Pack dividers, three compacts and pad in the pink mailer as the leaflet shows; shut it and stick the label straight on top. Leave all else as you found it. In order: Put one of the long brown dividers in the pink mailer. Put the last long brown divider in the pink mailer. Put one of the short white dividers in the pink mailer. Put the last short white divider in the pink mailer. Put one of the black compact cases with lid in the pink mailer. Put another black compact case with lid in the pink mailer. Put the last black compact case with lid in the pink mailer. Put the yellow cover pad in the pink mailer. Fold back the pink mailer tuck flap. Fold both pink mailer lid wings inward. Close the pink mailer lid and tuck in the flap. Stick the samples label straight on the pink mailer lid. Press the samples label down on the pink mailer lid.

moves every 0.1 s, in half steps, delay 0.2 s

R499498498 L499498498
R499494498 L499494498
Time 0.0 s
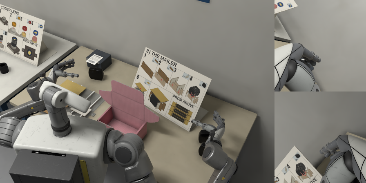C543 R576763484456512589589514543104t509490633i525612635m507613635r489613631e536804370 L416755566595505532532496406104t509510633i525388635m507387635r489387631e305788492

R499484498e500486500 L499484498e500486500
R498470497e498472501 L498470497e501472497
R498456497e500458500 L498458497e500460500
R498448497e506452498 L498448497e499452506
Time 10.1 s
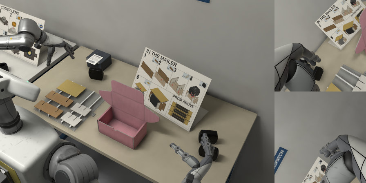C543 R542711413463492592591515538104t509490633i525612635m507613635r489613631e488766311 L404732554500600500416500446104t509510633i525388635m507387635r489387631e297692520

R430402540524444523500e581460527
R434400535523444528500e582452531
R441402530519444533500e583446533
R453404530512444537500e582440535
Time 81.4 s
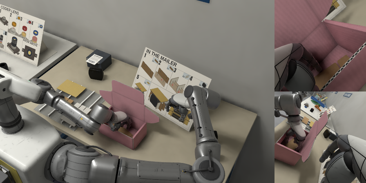C543 R541760486487598512430482569037t513514634i516587635m507547580r489543571e551716380 L479810505501600501427501432035t513485634i516415636m507453580r489456571e378755523

Lm500500501
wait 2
Lt500498500i500503500
Lt501495500i500505500
Li500505500
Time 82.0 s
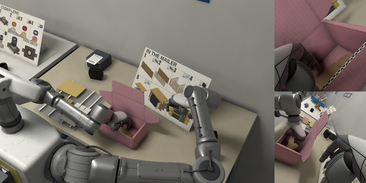C543 R541760486487598512430482569037t513514634i516587635m507547580r489543571e551716380 L479810505501600501427501432033t513483634i516416635m507453581r489456572e378755523

Lt501496500i500504500
L497500499t501497500
Li500505499m500500499r500500499
Lt500494499i500508499m500500496r500500497
Lt500494499
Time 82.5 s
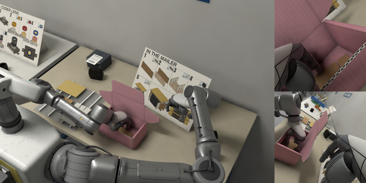C543 R541760486487598512430482569037t513514634i516587635m507547580r489543571e551716380 L479809505501600501427501432025t514478634i516421636m507453581r489456572e378755523

Lt500494499m500500496r500500497
Lt500493499m500500497r500500497
Lt500493499m500500497r500500497
Lt500493499m500500497r500500497
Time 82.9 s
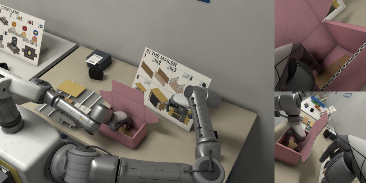C543 R541760486487598512430482569037t513514634i516587635m507547580r489543571e551716380 L479809505501600501427501432025t514479634i516422636m507453576r489456568e378755523

hold
L497496499t500493499m500500497r500499497e505492504
L497490499
L497480499
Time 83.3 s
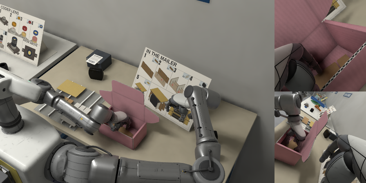C543 R541760486487598512430482569037t513514634i516587635m507547580r489543571e551716380 L479809505501600501427501432025t514479634i516422636m507453572r489456565e378755523

L497472499t500494499m500499499r500499499
L497466499
L497458499t500494499i501506499
L499450498t500494499
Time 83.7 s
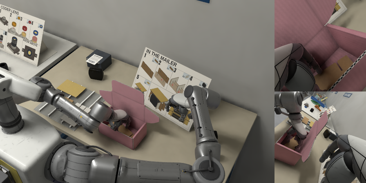C543 R541760486487598512430482569037t513514634i516587635m507547580r489543571e551716380 L479805505501600501427501432026t514479634i516422636m507452570r489455562e378753524

L499446498t500494499m500500501r500500501e511470514
L497448499t500494499e511468514
L497448499
L496448498t500493499i501507499
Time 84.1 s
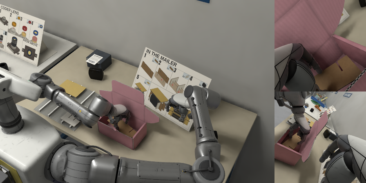C543 R541760486487598512430482569037t513514634i516587635m507547580r489543571e551716380 L479796504501600501427501432026t514479634i516422636m507452570r489454563e380749526

L493448500t500493499m500500499r500500499
L480448499
L460452497t500493499
L437464502500498500500e457484518
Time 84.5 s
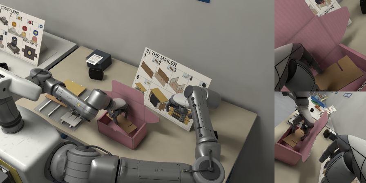C543 R541760486487598512430482569037t513514634i516587635m507547580r489543571e551716380 L479785505501600501427501432026t514479634i517422636m507452570r489454562e381744529

L416482518500494500500e432486520
L405498530498492501500e414490517
L402504536499492503500
L404504535501492502500
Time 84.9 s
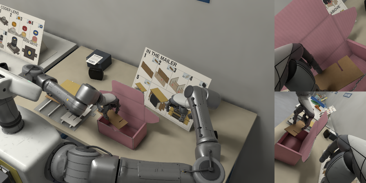C543 R541760486487598512430482569037t513514634i516587635m507547580r489543571e551716380 L465779507501600501429502430026t514479634i517422636m507452570r489454562e371740532

L404502535500492500500
L404504535498492501500e393482500
L402504536499492503500e392474495
L404504535501492502500t500494499i500506498m500500501r500500501e394470490
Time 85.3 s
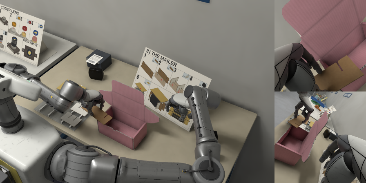C543 R541760486487598512430482569037t513514634i516587635m507547580r489543571e551716379 L446780514501600501433501426026t514479634i517422636m507452570r489454562e350739534

L404502535500492500500t500494499
L412504533500494500500t500493499
L426506529500494500500t500493499e413510461
L438508525t500493499i501507499m500500499r500500499e428584432
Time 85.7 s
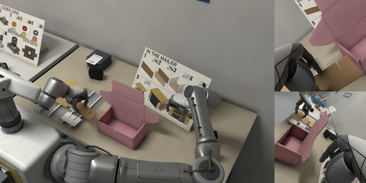C543 R540760487487598512430482569037t513514634i516587635m507547580r489543571e551716380 L426781522501600501437501422026t514479634i516422635m507452571r489454563e327734531

L435512528501496502500t500493499e430594421
L423518532501494502500t500493499e423538435
L419520537501494502500
L418524538500494500500
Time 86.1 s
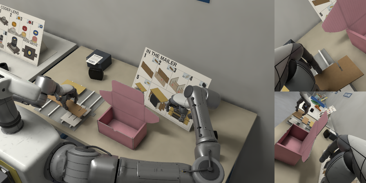C543 R540760487487598512430482569037t513514634i516587635m507547580r489543571e551717380 L412783528501600500439501421026t514479634i516422635m507452570r489454562e310743519

L420526539502494499500
L420528539
L422528538501496502500
L422528538500496500500
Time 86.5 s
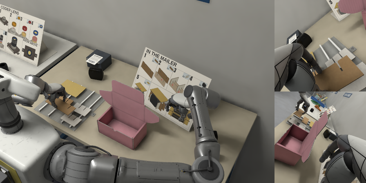C543 R540760487487598512430482569037t513514634i516587635m507547580r489543571e551717380 L395788536501600501442501418026t514479634i516422635m507452570r489454562e293736509

L427526537502496499500
L433522533502496499500e470458476
L451516524e481468486
L476508511500498500500
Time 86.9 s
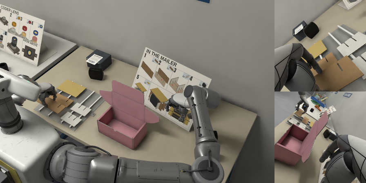C543 R540760487487598512430482569037t513514634i516587635m507547580r489543571e551717380 L380794544501600501444501417026t514479634i516422635m507452570r489454562e281726502

hold
L499498498
hold
L499506498
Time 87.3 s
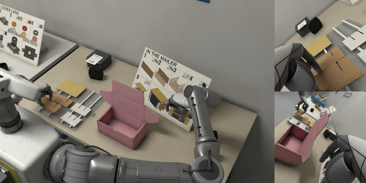C543 R540760487487598512430482569037t513514634i516587635m507547580r489543571e551716380 L375796547501600501445501416026t514479634i516422635m507452570r489454562e279721499

L499524498498500497500
L500536500494498494500
L498538501494498494500
L499532498495500496500
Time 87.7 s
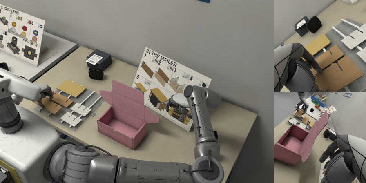C543 R540760487487598512430482569037t513514634i516587635m507547580r489543571e551716380 L375799547502600499445501416026t514479634i516422635m507452570r489454562e279723499

L499522498
L499510498
hold
L501500497
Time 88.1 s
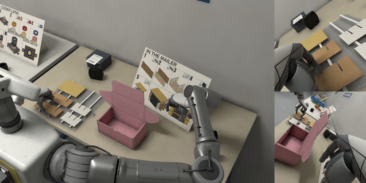C543 R540760487487598512430482569037t513514634i516587635m507547580r489543571e551716380 L375805547504600496446499416026t514479634i516422635m507452570r489454562e279728498

hold
L499498498
Lt500494499i500506499
Lt500498500i500501500m500501504r500501503
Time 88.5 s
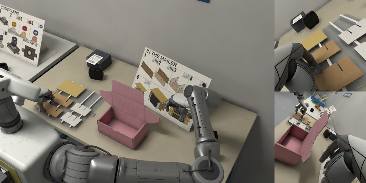C543 R540760487487598512430482569037t513514634i516587635m507547580r489543571e551716380 L375806547504600496446499416026t514479634i516422635m507452570r489454562e279729498

Lt499503500i500494500m500500506r500502507
Lt499506500i500491500m500500507r500502509
Lm500500506
Lm500501505
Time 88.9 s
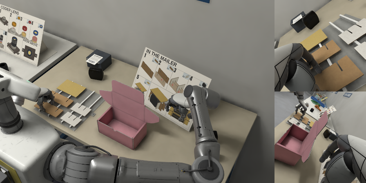C543 R540760487487598512430482569037t513514634i516587635m507547580r489543571e551716380 L375805547504600496446499416029t514480634i516419635m507452575r489456567e279729498

hold
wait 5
L501498497
hold
hold
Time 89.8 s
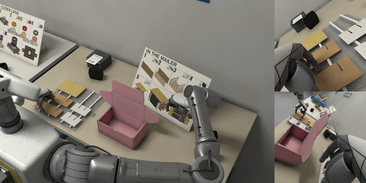C543 R540760487487598512430482569037t513514634i516587635m507547580r489543571e551716380 L375805547504600496446499416036t513485634i516413635m507453581r489457572e279729498

hold
R482494495496510500500t500502500i500497500 L499482498t499503500i500497500
R464490492490522499500t501506500i500493500 L499464498503500501500t499506500i500494500
R442484487482534497500t501509500i500490500 L496454498506498506500t499507500i500493500
R423480483475546497500t501509500i500490500 L495454496507498507500
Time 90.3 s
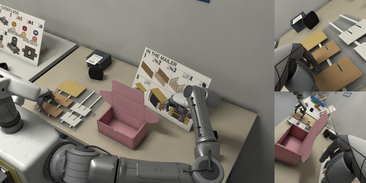C543 R539759486487599511432483571036t513515634i516586635m507547580r489543571e551716379 L376804547504600496446499416037t513486634i516412635m507453581r489457572e279728498

R410476482472554497500t501509500i500490500 L496470498504498507500
R403476481472558497500t501509500i500495500
R401476483470560498500t500503500i500495500 L499498498
R403476481468560499500t501504500
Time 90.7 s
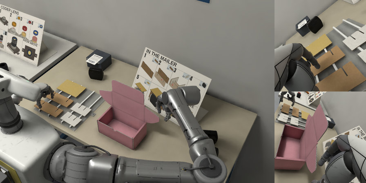C543 R525756483491600497457499590019t514525634i516574635m507547580r489543571e552708376 L375796547500600501447501415047t512492634i516406635m507453581r489457572e279722499

R404476480468562499500t500503499i500496499
R405476482470562498500t500501500i500499500
R407478484468560499500t500501500
R407480488467560500500
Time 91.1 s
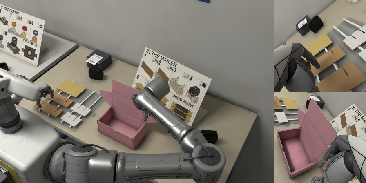C543 R504751479488597480499520598011t515531634i516569635m507547580r489543571e552705385 L375796547500600500447500415047t512493634i516406635m507453581r489457572e279722499

R409486499467560504500
R413492508469562508500
R420500523474562514500
R424506534476562518500
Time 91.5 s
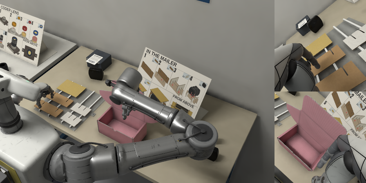C543 R485747476476591467539540583010t515532634i516569636m507547580r489543571e549702407 L375796547500600500447500415047t512493634i516406635m507453581r489457572e279722499

R430514547481560522500
R435520554485560524500
R437524557487562527500
R438522559487562527500
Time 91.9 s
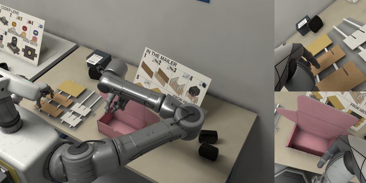C543 R468748484450581469564558550010t515532634i516569636m507547580r489543571e542703426 L375796547500600500447500415047t512493634i516406635m507453581r489457572e279722499

R441522557488558526500
R445520552491552523500
R457516540493542519500
R470510527497530514500
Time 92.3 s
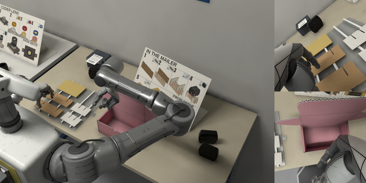C543 R453753498427567488565574515010t515532634i516569636m507547580r489543571e535711436 L375796547500600500447500415047t512493634i516406635m507453581r489457572e279722499

R486504511498516508500
hold
hold
hold
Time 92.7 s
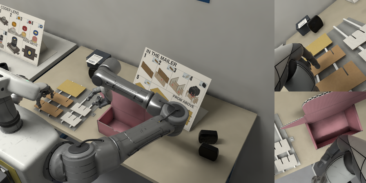C543 R446755505419559503559581497010t515532634i516569636m507547580r489543571e532716440 L375796547500600500447500415047t512493634i516406635m507453581r489457572e279722499

hold
L501498497
R502498496
hold
hold
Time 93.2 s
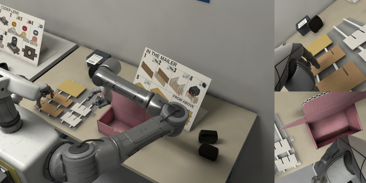C543 R446755505419559503558581497010t515532634i516569636m507547580r489543571e532716440 L375796547500600500447500415047t512493634i516406635m507453581r489457572e279722499

hold
Lt500501500i501499500
Lt499504500i503494501m499499511
Lt498510500i506488501m498489533
Lt498514499i506489500m499459549
Lt498512499i506490499m501444540
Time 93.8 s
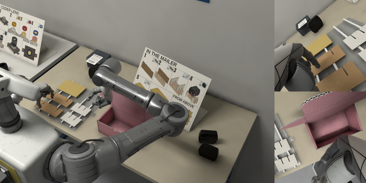C543 R446755505419559503559581497010t515532634i516569636m507547580r489543571e532716440 L375796547500600500447500415049t511494634i517403635m507453584r489457572e279722499

Lt499508499m502454517
Lm501475502
Li501499500m500487500
Lm500493500
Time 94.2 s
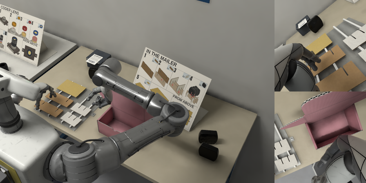C543 R446755505419559503559581497010t515532634i516569636m507547580r489543571e532716440 L375796547500600500447500415099t509510633i525388635m507400636r489457572e279722499

L501502497t501495501i500503500m500507500
L501510497t501492501i500506500m500512500
L501516497t502490501i500508500m500511500
L499518498t502490500i500507499
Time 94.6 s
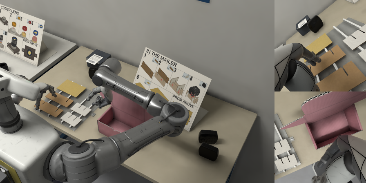C543 R446755505419559503559581497010t515532634i516569636m507547580r489543571e532716440 L375796547500600500447500415103t509509633i525390636m507390635r489457572e279723499

L499518498502500499500t502491500i500507499m500505500
L501518497t500497500i500503500m500505500
L501518497t500497500i500504500
L501522497t500493500i500504500m500503500r500500499
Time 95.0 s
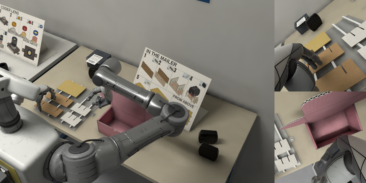C543 R446755505419559503559581497010t515532634i516569636m507547580r489543571e532716440 L375800547500600501447500415078t511496634i525401635m507402635r489457572e279726499

L501524497t500501500i501500500m501500500r500500499
L501526497t500501500i501500500r500499500
L501520497i500501500m500499500r500500501
L501510497
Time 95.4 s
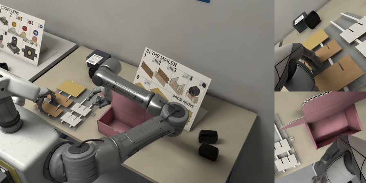C543 R446755505419559503559581497010t515532634i516569636m507547580r489543571e532716440 L375805547500600501447501415070t512491634i525405635m507406635r489457571e280731497

hold
L501498497
hold
Lt500498500i500503500m500504500
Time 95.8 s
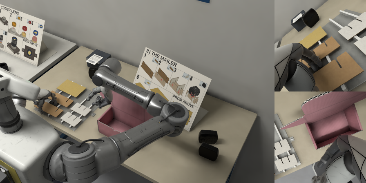C543 R446755505419559503559581497010t515532634i516569636m507547580r489543571e532716440 L375808547500600501447501415072t511493634i526405635m507405635r489457572e280734497

Lt501497500i500505500m500505500
Lt501497500i500505500m500505500
Lt501497500i500505500m500505500
Lt501496500i500505500m500505500
Li500505500m500505500
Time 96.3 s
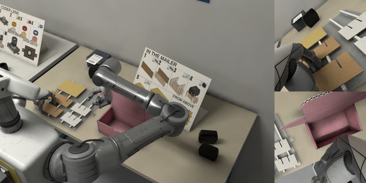C543 R446755505419559503559581497010t515532634i516569636m507547580r489543571e532716440 L375808547500600501447501415064t512490634i525411635m507411635r489457572e280734497

Lt501496500i500505500m500505500
Lt500499500i500501500m500501500
Lt500494500i500501500m500502500r500500498
Lt500492499m500502499r500500497
Lt501492499i500503499m500503499r500500497
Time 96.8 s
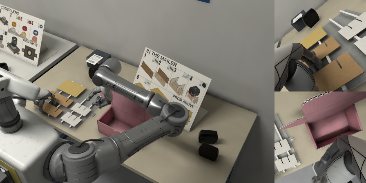C543 R446755505419559503559581497010t515532634i516569636m507547580r489543571e532716440 L375808547500600501447501415058t512489634i526415636m507415636r489457572e280733497

Lt500493500i500504500m500504499r500500497
Lt500494500m500505499r500500497
Lt500493500r500500497
hold
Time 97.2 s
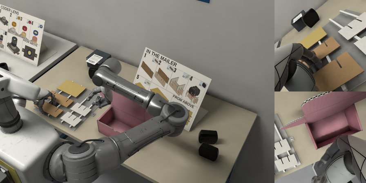C543 R446755505419559503559581497010t515532634i516569636m507547580r489543571e532716440 L375808547500600501447501415057t512488634i526415636m507415635r489457568e280733497

Lt500493499r500499497
hold
hold
hold
L502474496e501476513
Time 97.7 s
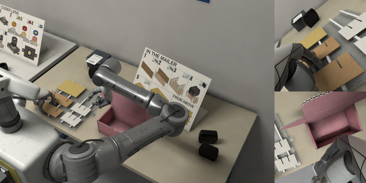C543 R446755505419559503559581497010t515532634i516569636m507547580r489543571e532716440 L375808547500600501447501415056t512488634i526415636m507415635r489456563e280733497

L504450495500502500500
L516432488503510498500
L533428477507520493500
L558432461511532488500
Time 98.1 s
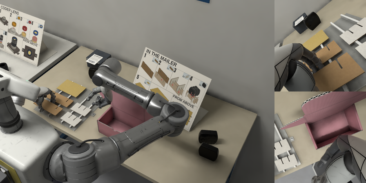C543 R446755505419559503559581497010t515532634i516569636m507547580r489543571e532716440 L375802547501600501446501416056t512488634i526415636m507415635r489456563e280729498

L579440449514542484500
L588444444514548481500
L589444443515550479500
L589444443512550478500
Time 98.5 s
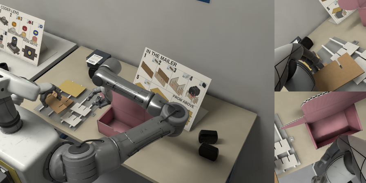C543 R446755505419559503559581497010t515532634i516569636m507547580r489543571e532716440 L389789539510599508427513433056t512488634i526415636m507415635r489456563e279724500

L589446446511550476500
L589446446508550476500
L589446446508550476500
L588446448505548475500
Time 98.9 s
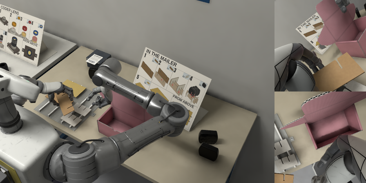C543 R446755505419559503559581497010t515532634i516569636m507547580r489543571e532716440 L408777528529595511412531464056t512488634i526415636m507415635r489456563e283726504

L583450452504546476500
L568458461501538480500
L548468472502528485500
L527482483502516492500
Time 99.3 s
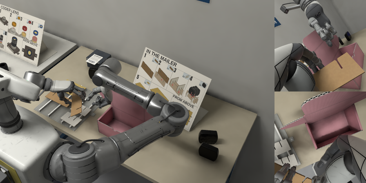C543 R446755505419559503559581497010t515532634i516569636m507547580r489543571e532716440 L426767518546589502411546496056t512488634i526415636m507415635r489456563e292726513

R500498496
L501498497499500498500
hold
L501498497
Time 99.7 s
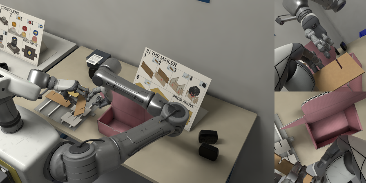C543 R446755505419559503559581497010t515532634i516569636m507547580r489543571e532716440 L431764515550587498414550504056t512488634i526415636m507415635r489456563e297724518

R501500497
R491510496504500507500
R479520497508500512500
R473524496507500515500
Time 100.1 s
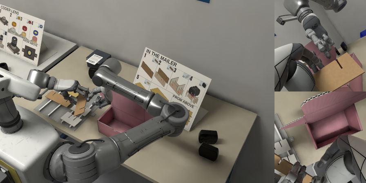C543 R446755505419558503558581497010t515532634i516569636m507547580r489543571e532716440 L431764515550586498414551504056t512488634i526415636m507415635r489456563e297725517

R472522497505500511500
R475518497504500507500
R477514498
R486506497
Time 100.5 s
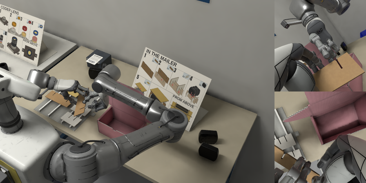C543 R440760505414551505551586501010t515532634i516569636m507547580r489543571e531723438 L431764515550586498414550504056t512488634i526415636m507415635r489456563e297725517

hold
R501498497
hold
Rt500501500i500498500
Rt501505500i501495500
